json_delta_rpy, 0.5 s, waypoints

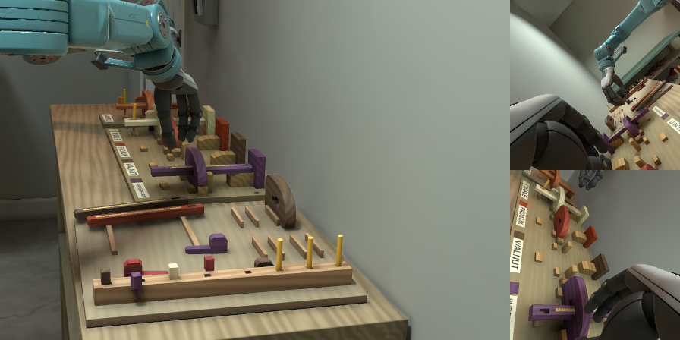R 473 -192 116, 8 0 -100, 68 73 6, 29, tips 15 25 124, 24 69 125, 7 69 125. L 521 160 164, 4 -53 -85, -6 85 -53, 5, tips 15 -37 124, 21 -56 125, 4 -57 125. Base. Camera 220 -1396 424, 30 91 -28, 95 -30 4

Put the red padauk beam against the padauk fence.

{"right": {"position": {"x": -9.5, "y": -37.9, "z": 0.8}, "rotation": {"roll": 0.5, "pitch": 1.0, "yaw": -39.6}, "thumb": {"thumb_x": 0.3, "thumb_y": 0.1, "thumb_z": 0.0}, "index": {"index_x": 0.0, "index_y": -0.3, "index_z": 0.0}, "middle": {"middle_x": 0.0, "middle_y": 0.3, "middle_z": 0.0}}, "left": {"position": {"x": 0.4, "y": -0.2, "z": 0.2}, "rotation": {"roll": -0.1, "pitch": 0.0, "yaw": -0.1}, "grip": 0.04, "thumb": {"thumb_x": 0.1, "thumb_y": 0.2, "thumb_z": 0.0}, "index": {"index_x": 0.0, "index_y": -0.2, "index_z": 0.1}, "middle": {"middle_x": 0.0, "middle_y": 0.7, "middle_z": -0.5}}}
